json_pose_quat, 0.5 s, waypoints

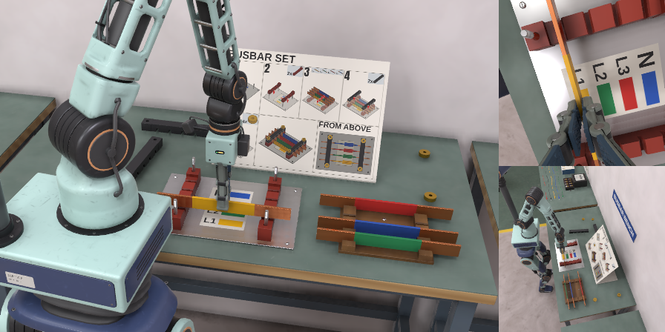R 301 -144 67, -1 0 -100, 100 10 -1, 4. Base. Camera -726 -442 860, 81 19 -55, 25 -97 3
{"arm": {"position": [0.301, -0.144, 0.067], "rotation": [0.003, -0.671, -0.741, 0.002], "gripper": 0.004}, "base": [0.000, 0.000, 0.000]}

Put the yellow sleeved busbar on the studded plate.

{"arm": {"position": [0.302, -0.143, 0.055], "rotation": [0.004, -0.671, -0.741, 0.000], "gripper": 0.000}}
